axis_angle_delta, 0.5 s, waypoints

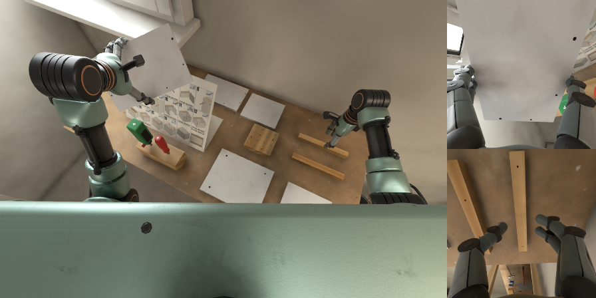R 477 -430 73, 0 -1 -100, 89 -45 0, 46, tips 0 -32 146, 12 31 147, -12 31 147. L 519 244 367, 75 -2 -66, -62 -36 -70, 126, tips 0 82 142, 12 -80 143, -12 -80 143. Base. Camera 115 0 744, 42 0 -91, 1 -100 0

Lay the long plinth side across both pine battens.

right position: 0.0 0.0 0.0; gripper: 12.0; thumb: 0.0 -5.0 -0.6; index: 0.0 4.8 -0.4; middle: 0.0 4.7 -0.4
left position: 0.0 0.0 0.1; rotation: -0.92 -0.39 -0.01 0.1; thumb: 0.0 -4.3 0.9; index: 0.0 3.4 0.9; middle: 0.0 3.5 0.9
base: 0.0 0.0 0.0
